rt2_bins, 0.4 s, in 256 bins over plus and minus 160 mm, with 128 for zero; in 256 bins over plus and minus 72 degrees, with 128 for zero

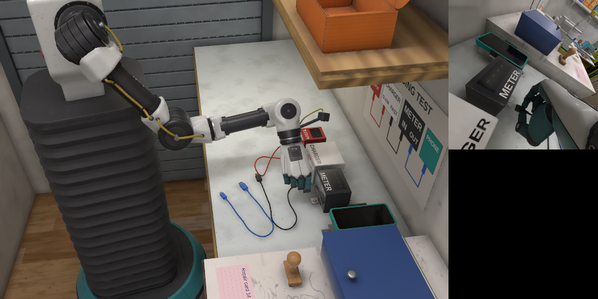R 512 -405 37, 12 -2 -99, -18 -98 -1, 2, tips 17 34 106, 19 57 108, 6 45 62, -10 43 56, -22 42 51. Base. Camera 83 -1204 907, 19 75 -63, 96 -28 -4

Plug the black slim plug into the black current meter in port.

0 132 127 128 125 129 121 255 128 128 128 128 128 128 128 128 128 128 128 128 128 128 128 128 128 128
